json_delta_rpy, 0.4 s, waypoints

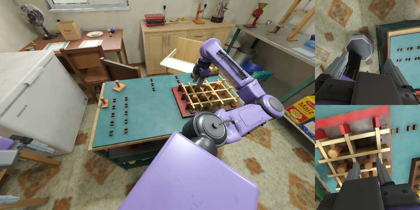R 217 -624 126, 0 0 -100, 74 -67 0, 42. L 369 110 251, 0 0 -100, 48 -88 0, 94. Base. Head -52 52. Camera 96 -60 560, 38 -49 -78, -79 -61 0

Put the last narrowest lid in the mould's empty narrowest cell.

{"right": {"position": {"x": 115.4, "y": 117.3, "z": 24.2}, "rotation": {"roll": 0.0, "pitch": -0.2, "yaw": 1.0}}, "left": {"position": {"x": 0.4, "y": 0.2, "z": 0.0}}}
